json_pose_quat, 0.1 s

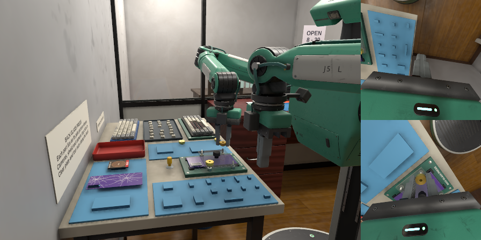R 440 -59 63, 0 0 -100, -88 47 0, 24. L 447 258 137, 1 0 -100, -2 100 0, 0. Base. Camera 692 735 377, -12 -95 -27, -99 13 -1
{"right": {"position": [0.440, -0.059, 0.063], "rotation": [0.000, -0.515, 0.857, 0.001], "gripper": 0.024}, "left": {"position": [0.447, 0.258, 0.137], "rotation": [0.003, -0.012, 1.000, 0.001], "gripper": 0.000}, "base": [0.000, 0.000, 0.000]}

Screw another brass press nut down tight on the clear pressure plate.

{"right": {"position": [0.440, -0.058, 0.057], "rotation": [0.002, -0.533, 0.846, 0.001], "gripper": 0.018}, "left": {"position": [0.447, 0.257, 0.137]}}
